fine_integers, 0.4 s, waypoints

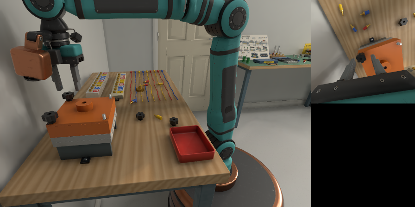R 611 293 167, -1 0 -100, -99 -15 1, 46. Camera 273 731 349, 14 -88 -45, -99 -15 -1
61120,29269,16707,23764,-20468,-40,4567

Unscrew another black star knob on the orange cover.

61782,29648,14297,23582,-20774,-16,4567
